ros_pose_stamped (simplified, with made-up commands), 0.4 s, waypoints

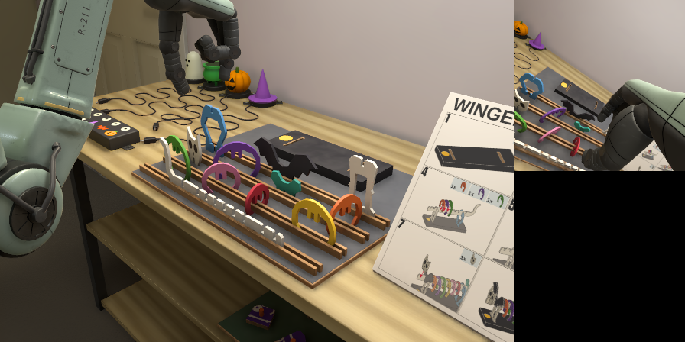R 561 197 260, 11 0 -99, 99 2 11, 37, tips 20 16 149, 20 91 150, 8 53 90, -14 48 80. Base. Camera 188 -451 464, 53 73 -44, 81 -59 -1
pose: {position: {x: 0.5613, y: 0.1975, z: 0.2599}, orientation: {x: 0.700, y: 0.712, z: 0.037, w: 0.037}}
gripper: {position: 0.0371}
thumb: {thumb_x: 0.0197, thumb_y: 0.0156, thumb_z: 0.1490}
index: {index_x: 0.0198, index_y: 0.0909, index_z: 0.1502}
middle: {middle_x: 0.0078, middle_y: 0.0526, middle_z: 0.0898}
ring: {ring_x: -0.0137, ring_y: 0.0483, ring_z: 0.0801}
base: {forward: 0.0000, left: 0.0000, turn_left: 0.000}

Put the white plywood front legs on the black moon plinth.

pose: {position: {x: 0.5614, y: 0.1966, z: 0.2598}, orientation: {x: 0.700, y: 0.712, z: 0.037, w: 0.037}}
gripper: {position: 0.0180}
thumb: {thumb_x: 0.0188, thumb_y: 0.0308, thumb_z: 0.1491}
index: {index_x: 0.0201, index_y: 0.0791, index_z: 0.1503}
middle: {middle_x: 0.0077, middle_y: 0.0527, middle_z: 0.0898}
ring: {ring_x: -0.0138, ring_y: 0.0483, ring_z: 0.0801}
base: {forward: 0.0000, left: 0.0000, turn_left: -0.073}
